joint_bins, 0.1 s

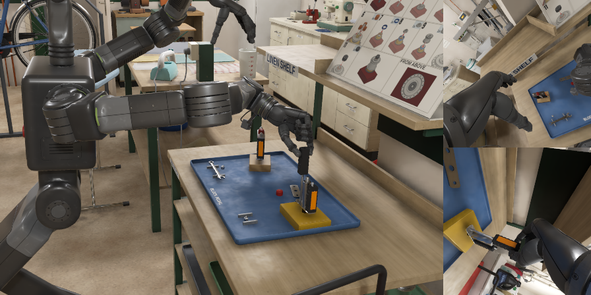R joints 106 30 -106 91 40 -99 33, 595 -277 188, 2 -85 -52, 100 6 -7, 9, tips 17 29 124, 15 61 125, 7 45 63, -10 43 56, -22 42 51. L joints 115 15 -59 80 69 -113 57, 498 48 425, 0 0 -100, -100 0 0, 96, tips 15 12 123, 21 -106 124, 4 -106 125, -13 -107 122, -28 -104 102. Torso joints 265. Base. Camera 82 -1329 638, 25 90 -36, 96 -27 1

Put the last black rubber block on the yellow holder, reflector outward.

127 128 128 128 128 128 128 0 127 128 128 128 128 128 128 128 128 128 128 128 128 128 128 128 128 128 128 128 128 128 255 128 128 128 128 128 128 128 128 128 128 128 128 128 128 128 128 128 128 128
